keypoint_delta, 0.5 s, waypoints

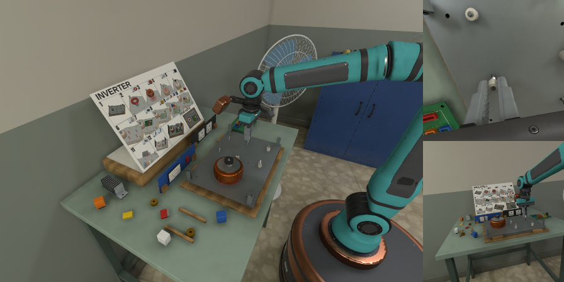R 147 491 726, 0 100 0, -54 0 -84, 13. Base. Camera 1385, -1 58 82, 100 1 0

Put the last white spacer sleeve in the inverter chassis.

R500513500498501496503501504 B500500500
